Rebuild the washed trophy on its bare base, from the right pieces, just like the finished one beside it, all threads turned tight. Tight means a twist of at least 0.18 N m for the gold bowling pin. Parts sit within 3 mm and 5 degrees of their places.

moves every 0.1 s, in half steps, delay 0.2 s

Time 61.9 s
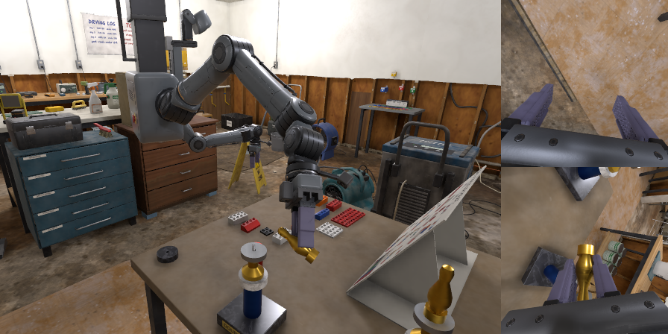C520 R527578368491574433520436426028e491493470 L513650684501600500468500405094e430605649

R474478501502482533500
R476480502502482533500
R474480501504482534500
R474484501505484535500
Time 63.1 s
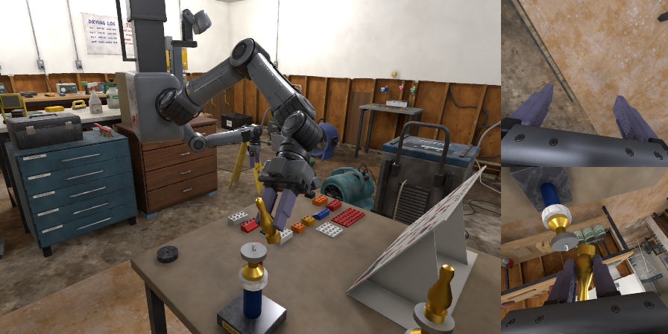C520 R511568369464565433581486443028e504497483 L513650684501600500468500405094e430605649

R481500501512486532500
R481502501510486531500e511518504
R483504502510488527500e505512499
R487506502508492518500e503508495
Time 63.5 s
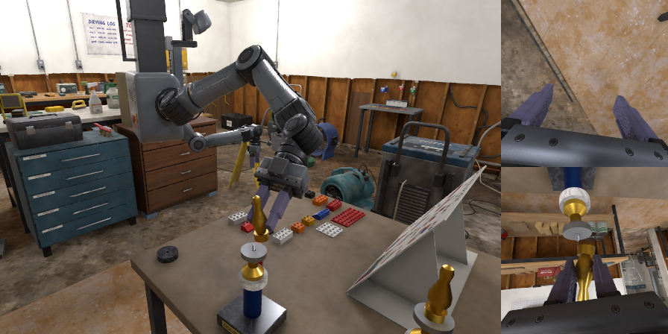C520 R507568369456560434587512452028e507501485 L513650684501600500468500405094e430605649

R493504501503496511500e500504496
hold
hold
hold
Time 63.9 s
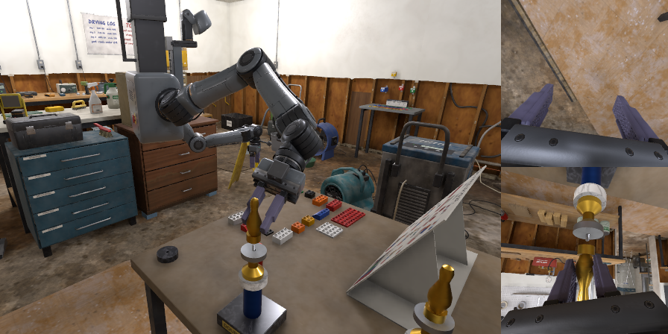C520 R505569369452558434587522456028e507502485 L513650684501600500468500405094e430605649

R501508498
R501516498
R498516499e495502488
R500514500e492498486
hold
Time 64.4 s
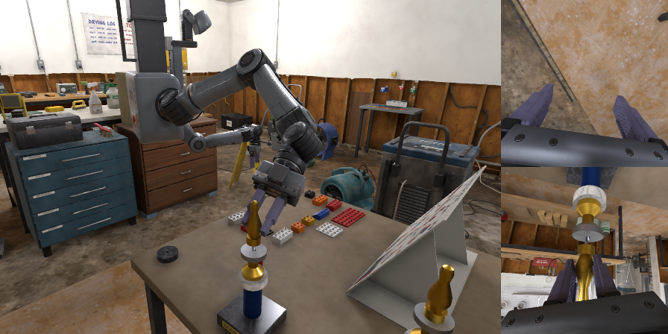C520 R505571369452558434587522456028e507503483 L513650684501600500468500405094e430605649

hold
hold
R500502500
R500506500500500500520
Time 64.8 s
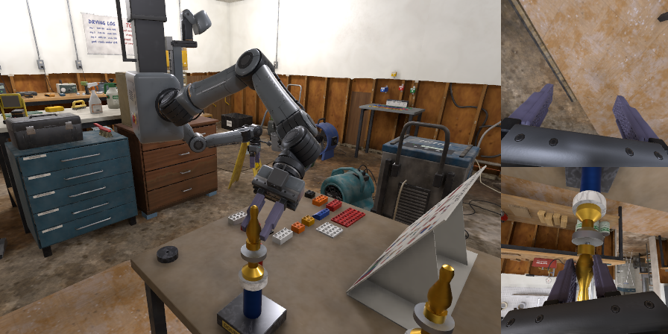C520 R505573369452558434587521456028e506503482 L513650684501600500468500405094e430605649

hold
hold
hold
hold
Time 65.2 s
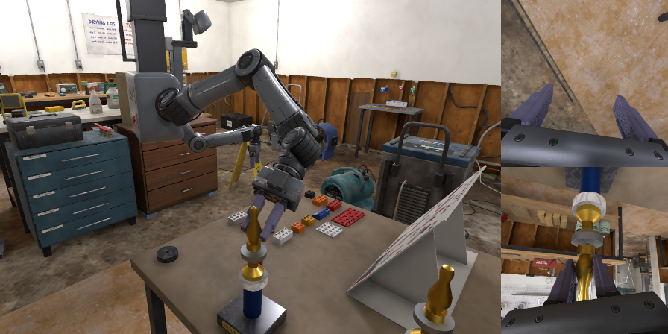C520 R505574369452558434587521456047e506503482 L513650684501600500468500405094e430605649

hold
R500500500503500499500
R500500500507500495500
R500500500513500489500
R499500497521500484500
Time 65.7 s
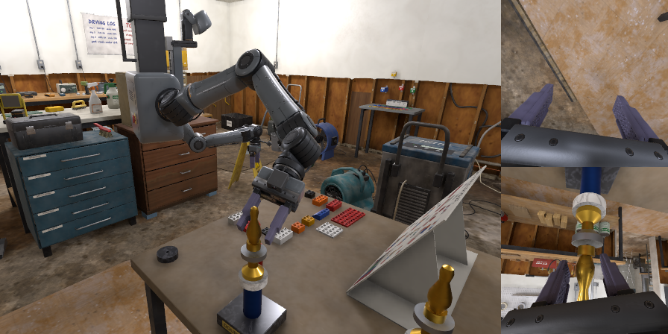C520 R505574369453561436588521457048e505502481 L513650684501600500468500405094e430605649

R499502497527500481500
R498506496530500480500
R498508496530500480500
R499508497528500479500
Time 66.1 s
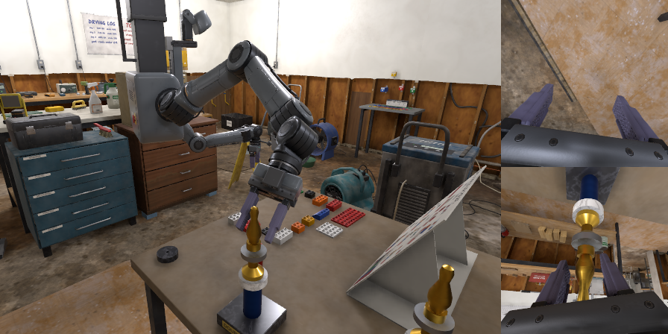C520 R505574369461575446590517460048e497496474 L513650684501600500468500405094e430605649

R499508497528500479500
R498510499528500479500
R498512499528500479500
R500510500528500479500
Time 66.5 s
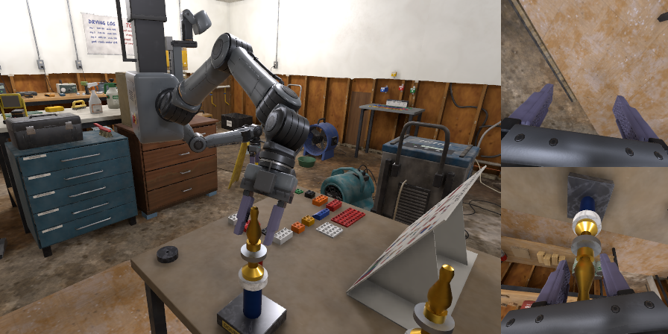C520 R504576368474590464592512463048e486493465 L513650684501600500468500405094e430605649

R502508501530500480500
R502508504530500480500
R504506505527500481500
R502504504521500484500
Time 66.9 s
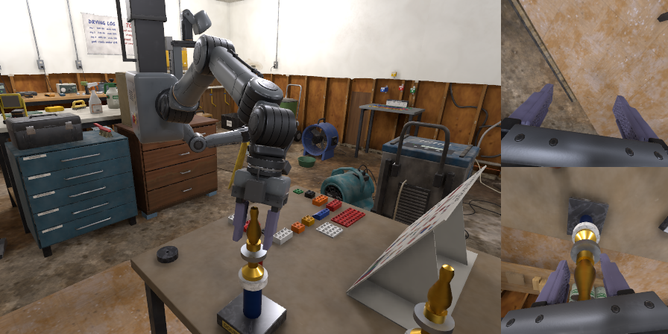C520 R505578369491599488593504465048e475497454 L513650684501600500468500405094e430605649

R502502504516496488491
R502500501508482493500
R500500500503468499500
R500500500500460500500
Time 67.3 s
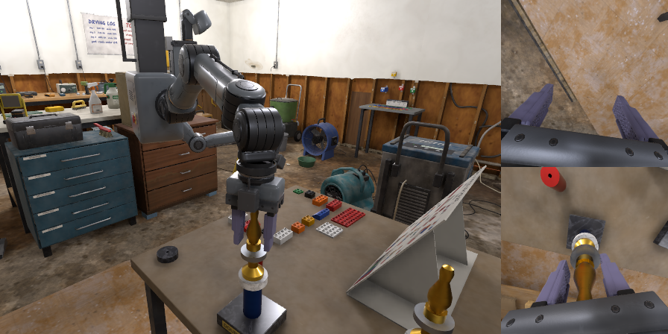C520 R505579369500600500595500468048e469501449 L513650684501600500468500405094e430605649

R500500500500460500500
R500500500500476500500
R500500500500492500500
hold
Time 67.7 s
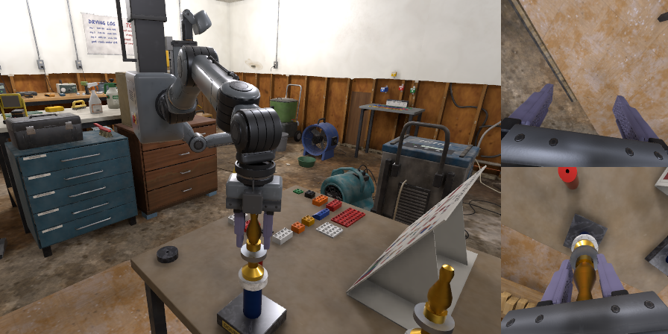C520 R505579369500600500600500496039e469501449 L513650684501600500468500405094e430605649

hold
R500514500
R499524502500500500484
R498520503
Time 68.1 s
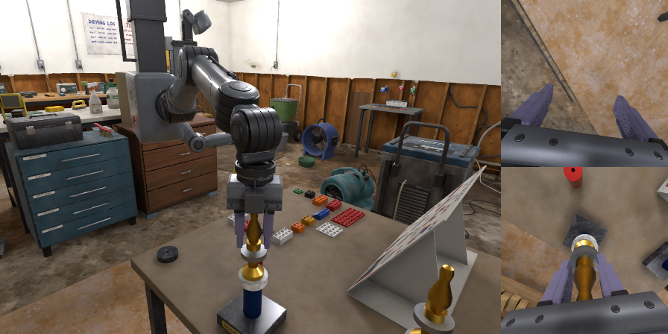C520 R505579369500600500600500497039e469501449 L513650684501600500468500405094e430605649

hold
hold
hold
hold
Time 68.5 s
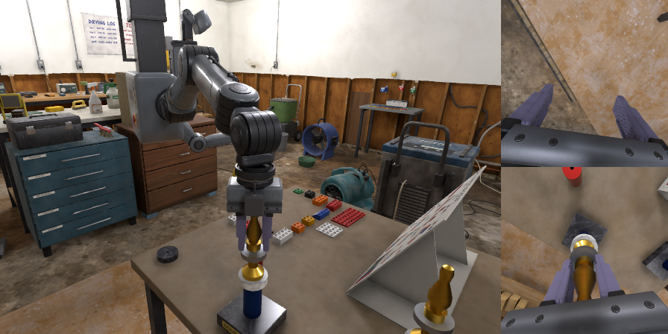C520 R505580369500600499600500497028e470501449 L513650684501600500468500405094e430605649

R498518503502506501500
R498518503502534501500
R498518503503568499500
R498518503503592499500
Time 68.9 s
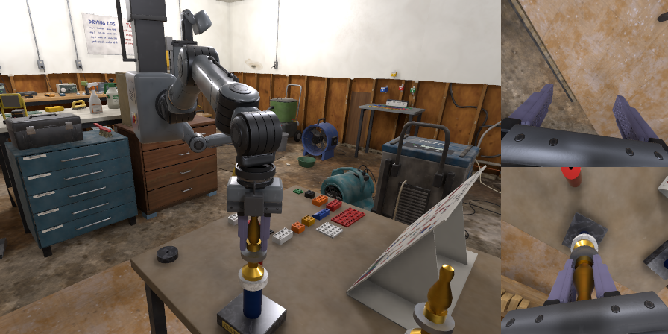C520 R505580369500600499599500486028e470501449 L513650684501600500468500405094e430605649

R498518503503604499500
R498518503501610498500
R498518503501612498500
R498518503501612498500
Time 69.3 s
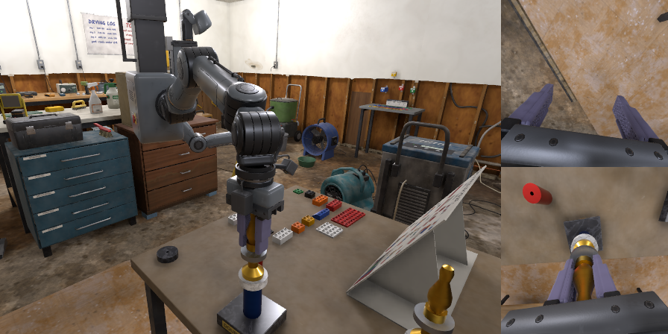C520 R505580369500600499563500423028e469502449 L513650684501600500468500405094e430605649

R498516503501612498500e505532487
R501516503501612498500e508538486
R499516502501612498500
R499516502500612500500
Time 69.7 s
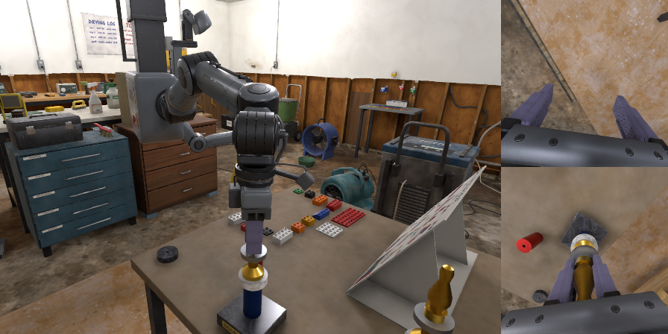C520 R505580369499600500485500401028e471507447 L513650684501600500468500405094e430605649

R499516502500612500500
R499516502498612499500
R499516502498612499500
R499516502500612500500
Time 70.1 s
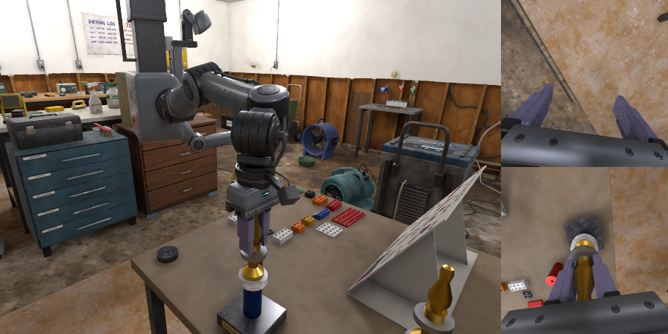C520 R505580369500600500417500445028e474513446 L513650684501600500468500405094e430605649

R497516501500612500500
R497516501500612500500
R497516501500612500500
R497516501500612500500
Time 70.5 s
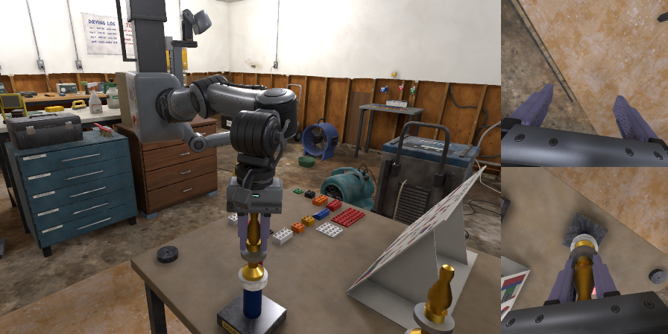C520 R505580369500600500403500525028e478521446 L513650684501600500469500405094e430605649

R497516501500612500500
R497516501499612502500
R496516502500612500500
R496516502500612500500
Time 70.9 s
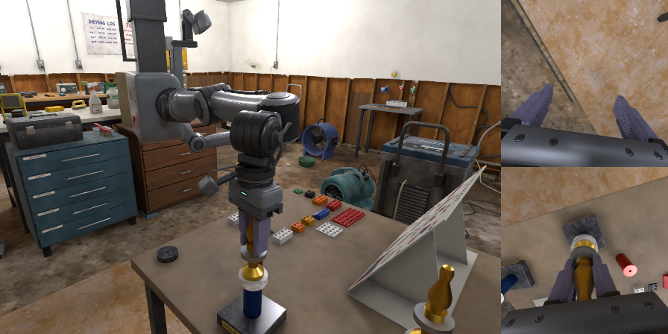C520 R505580369500600500454500589028e480525446 L513650684501600500468500405094e430605649

R496516502500612500500
R496516502500612500500
R496516502502612501500
R496516502502612501500
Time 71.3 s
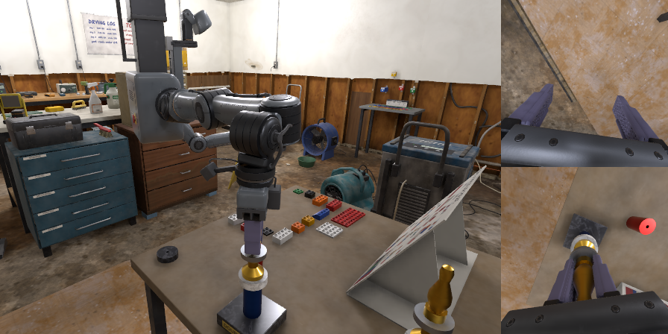C520 R505580369500600500534500594028e480527446 L513650683501600500468500405094e430605649

R496516502500612500500
R496516502500612500500e498502496
R496516502502610501500e497496498
R498516503502600501500
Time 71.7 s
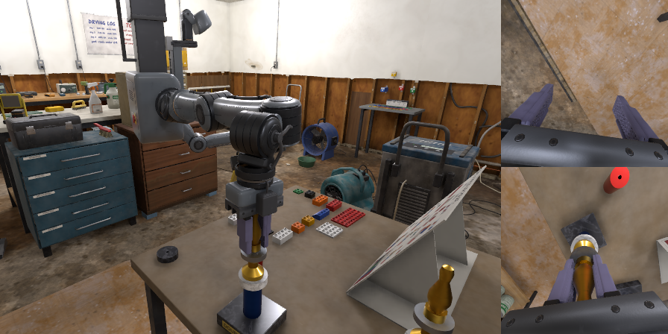C520 R505580369500600500596500528028e481528446 L513650683501600500468500405094e430605649

R498516503500584500511
R498516503500550500500
R498516503502518501500
hold
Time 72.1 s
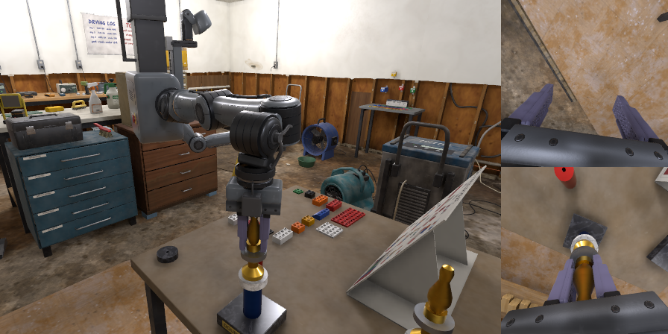C520 R505580369500600500598500480028e481528446 L513650683501600500468500405094e430605649

hold
hold
R498514503500498500500
R499504502502486501500
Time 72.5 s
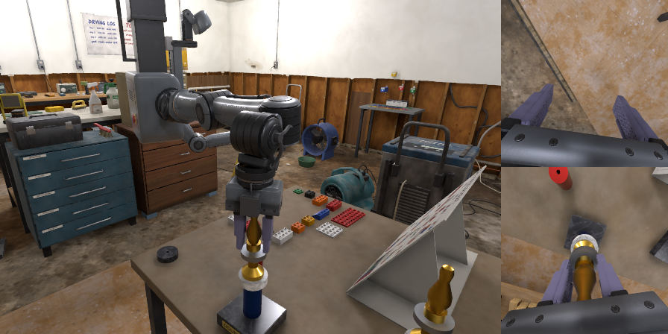C520 R505580369500600499598500479039e481528446 L513650684501600500468500405094e430605649

R500496500502466501500
R500494500500434500500
R501494498500408500500
R501498498500396500500
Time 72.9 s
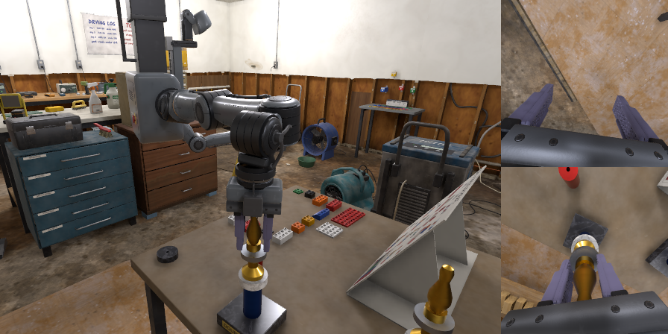C520 R505580369500600500600500506039e480527446 L513650684501600500469500405094e430605649

R500500500500394500500e496486500
R500500500500394500500
R500500500500392500500
R500498500500392500500
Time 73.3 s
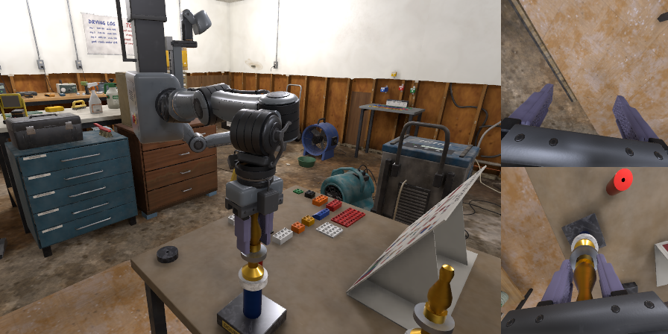C520 R505579369500600500566500575039e479523446 L513650684501600500468500405094e430605649

R500500500500394500500
R500500500500394500500
R500500500500392500500
R498500499500392500500
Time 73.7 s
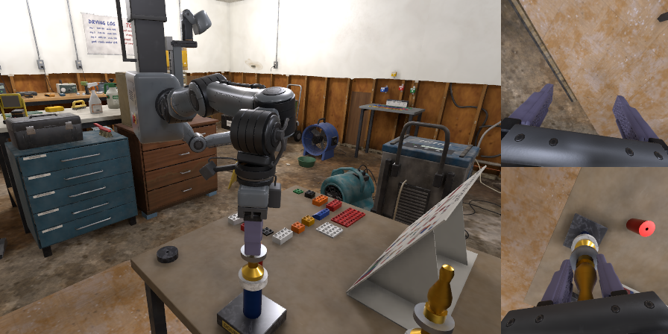C520 R505579369500600500490500600039e476516446 L513650684501600500468500405094e430605649

R500500500500394500500
R500500500500394500500
R500500500500394500500
R500500500498394499500
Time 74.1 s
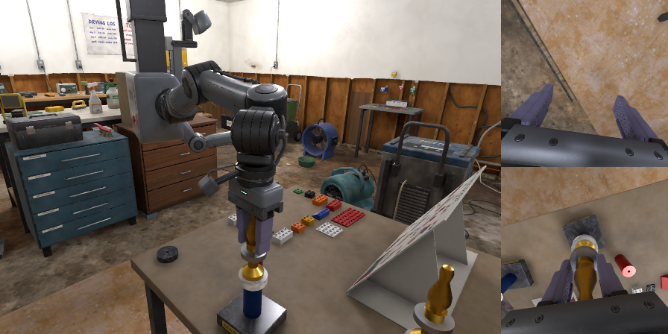C520 R505579369500600501421499561039e472509447 L513650684501600500468500405094e430605649

R500500500498394499500
R500500500500394500500
R500500500500394500500
R500500500500394500500
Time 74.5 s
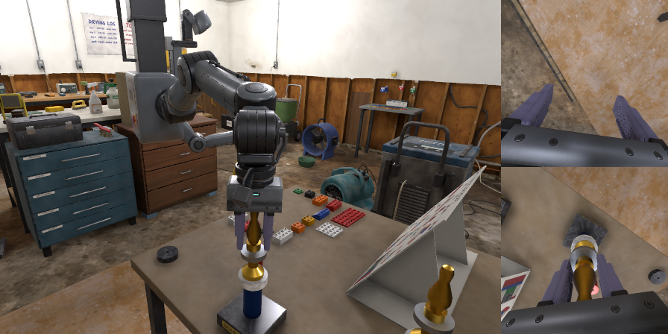C520 R505579369500600500401500484039e470503448 L513650684501600500468500405094e430605649

R500498500501396498500
R500500500501396498500
R501500498500394500500
R500500500500394500500
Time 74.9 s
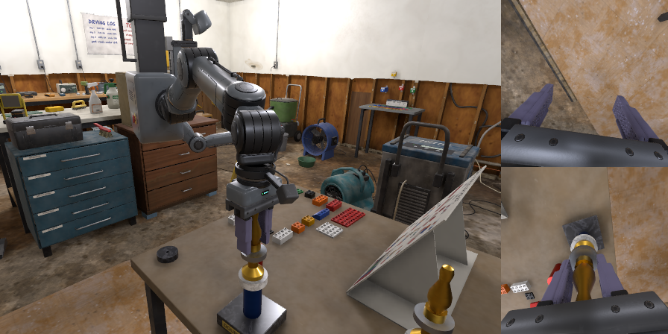C520 R505579369500600500452500412039e469501449 L513650684501600500468500405094e430605649

R500500500500394500500
R500500500500394500500
R500500500500394500500
R500500500501394498500
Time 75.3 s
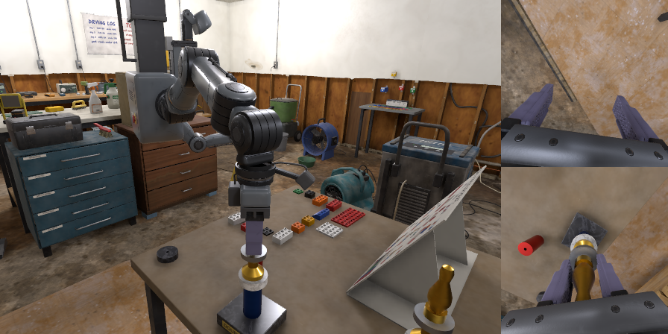C520 R505579369500600500521500402039e470502449 L513650684501600500468500405094e430605649

R500500500501394498500
R500502500500394500500
R502502501500396500500
R502500501502412501500
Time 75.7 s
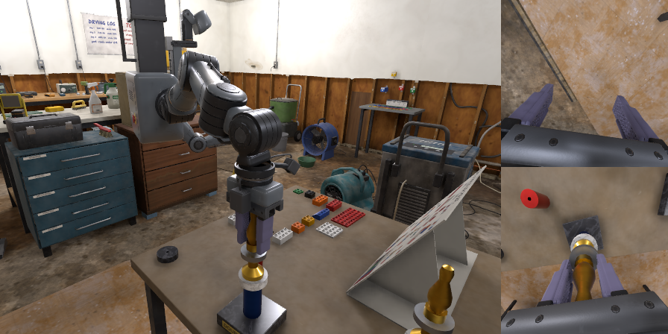C520 R505579369500600500585500448039e470506447 L513650684501600500468500405094e430605649

R500500500502434501500
R500500500500462500500
hold
hold
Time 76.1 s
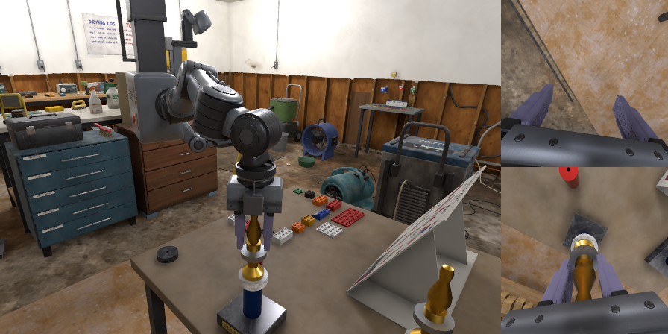C520 R505579369500600500600500496039e469511445 L513650684501600500468500405094e430605649

R499512502
R498522503500502500484
R498516503
hold
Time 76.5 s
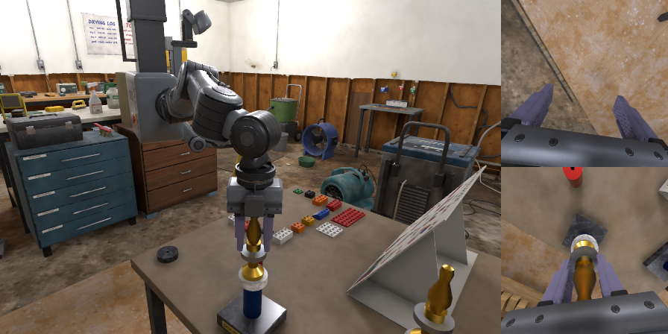C520 R505580369500600499600500497039e469510445 L513650684501600500468500405094e430605649

R497518505
hold
hold
R497518505502506501500
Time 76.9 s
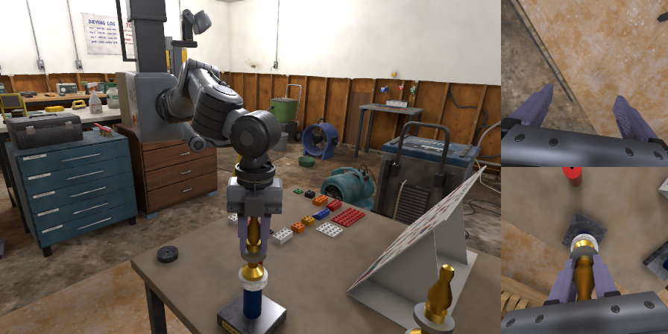C520 R505580369500600499600500497028e470510445 L513650683501600500468500405094e430605649

R497518505502534501500
R497518505503568499500
R497518505503592499500
R497518505503606499500
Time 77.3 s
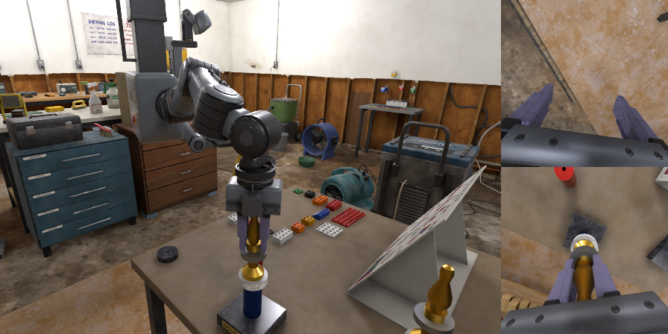C520 R505580369500600499596500472028e470508446 L513650683501600500468500405094e430605649

R499518506501612498500
R500518504501612498500
R500516504501612498500
R498516503501612498500
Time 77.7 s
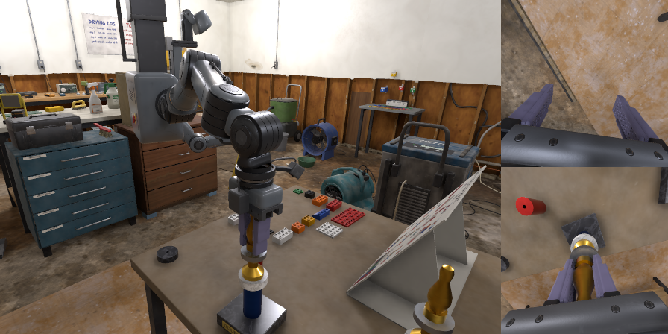C520 R505580369499600500546500411028e470503448 L513650683501600500468500405094e430605649

R498516503501612498500
R500516504501612498500
R501516503499612497500
R499516502498612499500
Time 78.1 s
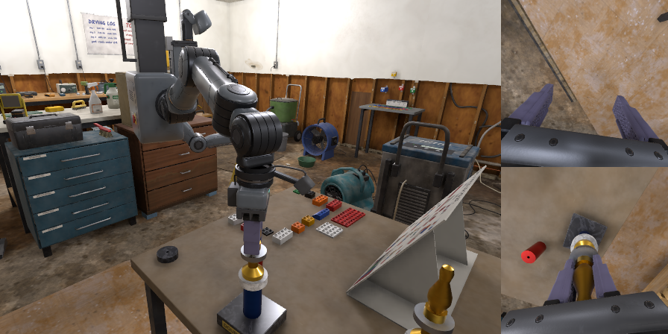C520 R505580369499600500465500406028e470501449 L513650684501600500468500405094e430605649

R499516502500614500500
R499516502500614500500
R499516502500612500500
R499516502500612500500
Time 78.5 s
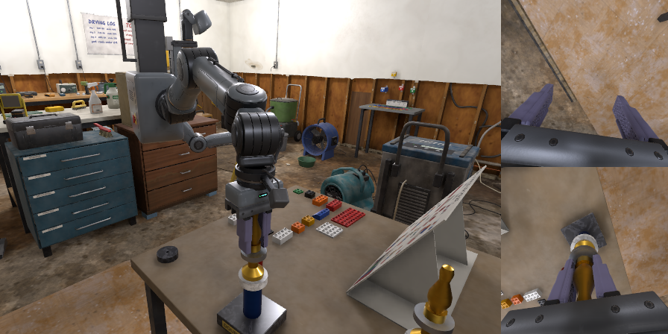C520 R505580369500600500407500463028e469502449 L513650684501600500468500405094e430605649

R497516501500612500500
R497516501500612500500
R497516501499612502500
R496516502499612502500
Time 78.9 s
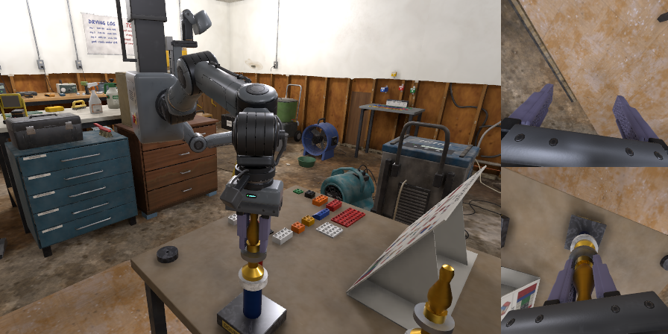C520 R505580369500600500410500544028e470506447 L513650684501600500469500405094e430605649

R496516502500612500500
R496516502500614500500
R496516502500614500500
R496516502500612500500
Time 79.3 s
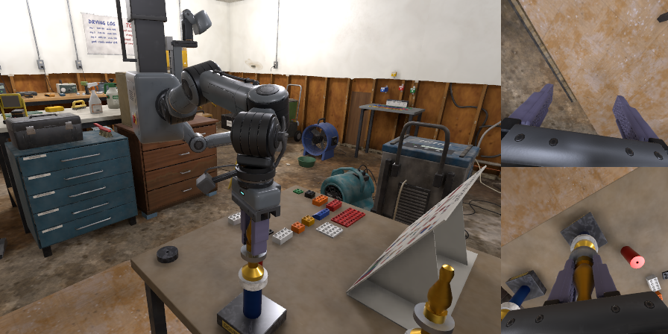C520 R505580369500600500473500596028e474513446 L514650684501600500468500405094e430605649

R496516502500612500500
R496516502500612500500
R496516502502612501500
R495516504502612501500
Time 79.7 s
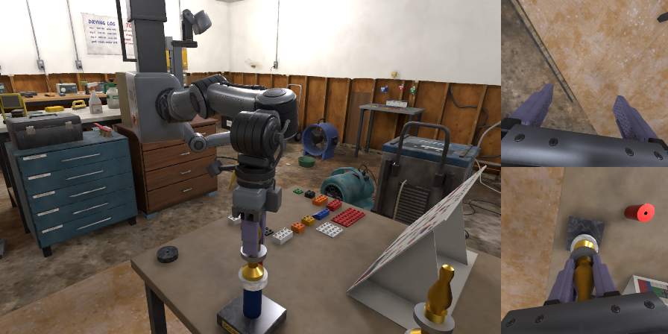C520 R505580369500600500553500585028e478521446 L513650683501600500468500405094e430605649

R495516504500612500500
R497516505500612500500
R497516505502602501500
R498516503502584501511
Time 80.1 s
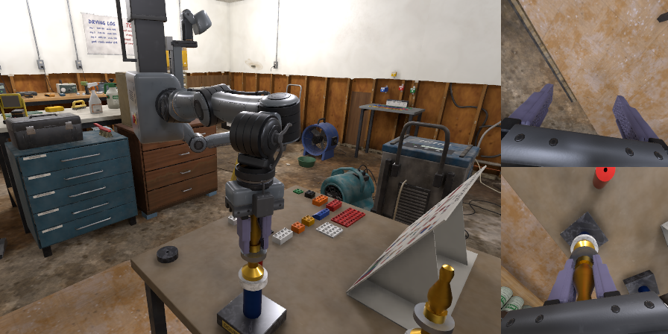C520 R505580369500600500598500518028e480526446 L513650683501600500468500405094e430605649

R497516505500550500500
hold
hold
R497514505502498501500
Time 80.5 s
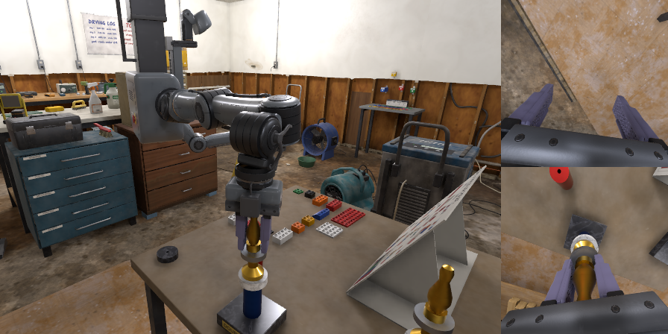C520 R505580369500600499598500479039e480527446 L513650683501600500468500405094e430605649

R499504502502486501500
R500496500500468500500
R501494498498436499500
R501494498498406499500
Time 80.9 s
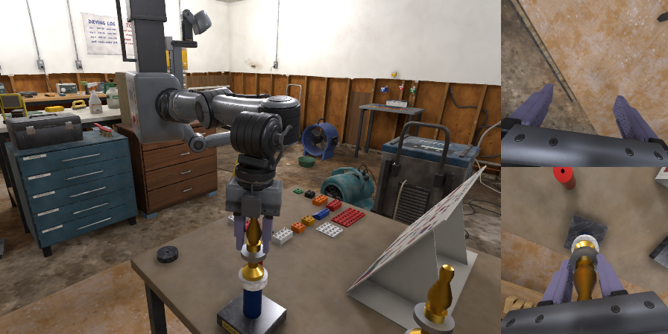C520 R505580369500600500600501491039e480526446 L513650684501600500468500405094e430605649

R501496498500396500500
R500500500502394501500
R500500500500392500500e493482501
R500500500500392500500
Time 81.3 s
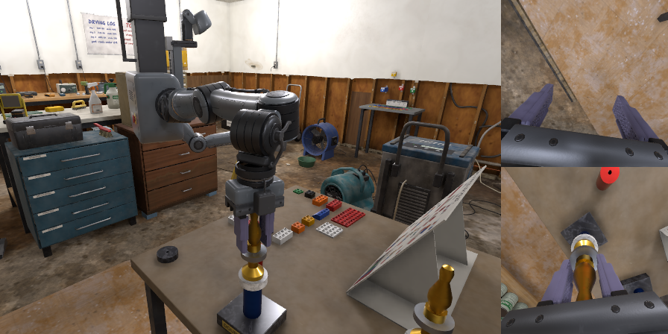C520 R505579369500600500579500561039e479522446 L513650684501600500468500405094e430605649

R500500500500394500500
R500500500500394500500
R500500500500392500500
R500500500500394500500
